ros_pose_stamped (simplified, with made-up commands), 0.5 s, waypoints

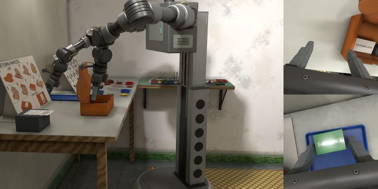R 756 -351 26, 43 -17 -89, -36 -93 0, 70. L 546 216 130, 15 -18 -97, -39 -92 11, 70. Base. Camera 816 1666 459, -32 -92 -22, -94 33 0
right_pose: {position: {x: 0.7557, y: -0.3507, z: 0.0264}, orientation: {x: 0.955, y: -0.178, z: 0.233, w: 0.044}}
right_gripper: {position: 0.0700}
left_pose: {position: {x: 0.5457, y: 0.2164, z: 0.1300}, orientation: {x: 0.975, y: -0.192, z: 0.089, w: 0.074}}
left_gripper: {position: 0.0703}
base: {forward: 0.0000, left: 0.0000, turn_left: 0.000}

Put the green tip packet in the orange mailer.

right_pose: {position: {x: 0.7587, y: -0.3508, z: 0.0215}, orientation: {x: 0.955, y: -0.177, z: 0.235, w: 0.044}}
left_pose: {position: {x: 0.5456, y: 0.2164, z: 0.1301}, orientation: {x: 0.975, y: -0.192, z: 0.089, w: 0.073}}
